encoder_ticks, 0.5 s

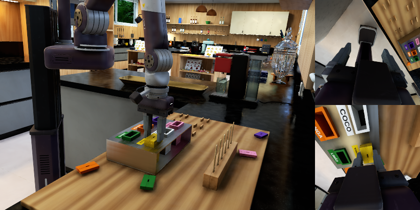R joints 59 45 22 100 0 13 -110, 248 -503 113, 0 0 -100, 77 -64 0, 33. L joints -27 8 15 115 0 42 27, 348 39 337, 0 0 -100, 0 -100 0, 94. Torso joints 945. Base. Camera 93 -1193 404, 22 94 -27, 98 -21 6
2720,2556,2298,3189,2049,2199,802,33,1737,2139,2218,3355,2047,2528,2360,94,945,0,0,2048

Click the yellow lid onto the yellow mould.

2719,2557,2300,3189,2044,2196,809,56,1737,2139,2218,3355,2047,2528,2360,94,945,0,0,2048
